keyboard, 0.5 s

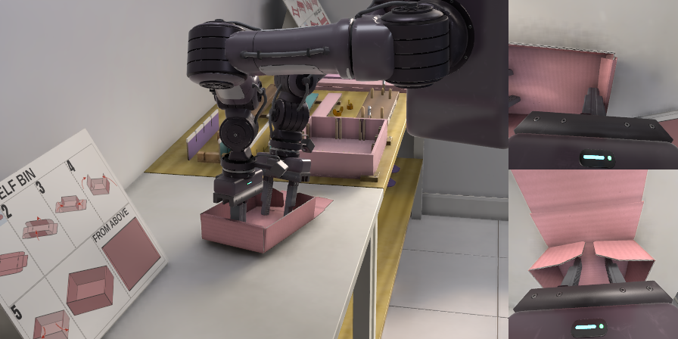R 21 732 1651, -17 95 -26, 85 0 -52, 44. L -58 715 1520, -5 100 -8, -51 -9 -85, 0. Base. Camera 750, -1 36 93, 100 4 0

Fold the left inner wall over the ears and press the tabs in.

R> s1 L> a4 r5 s6 i4 l2
